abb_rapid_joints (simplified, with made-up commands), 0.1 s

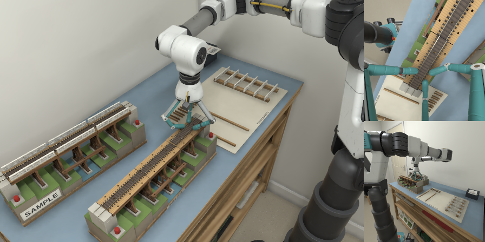R joints 74 65 -85 115 -100 85 -88, 409 -252 131, 0 0 -100, 74 -68 0, 27, tips 0 -23 166, 15 11 165, -14 11 165. Torso joints 485. Base. Camera 500 481 817, -7 -75 -66, -100 9 0
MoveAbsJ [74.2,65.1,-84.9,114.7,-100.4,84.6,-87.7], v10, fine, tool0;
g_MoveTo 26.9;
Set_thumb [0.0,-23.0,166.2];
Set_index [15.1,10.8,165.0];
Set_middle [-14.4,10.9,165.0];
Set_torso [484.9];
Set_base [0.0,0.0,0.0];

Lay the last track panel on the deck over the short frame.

MoveAbsJ [73.9,65.0,-85.0,114.6,-100.7,84.3,-87.6], v20, fine, tool0;
g_MoveTo 12.2;
Set_thumb [0.0,-16.2,163.3];
Set_index [11.8,7.0,163.3];
Set_middle [-10.9,6.4,163.3];
Set_base [0.0,0.1,0.0];
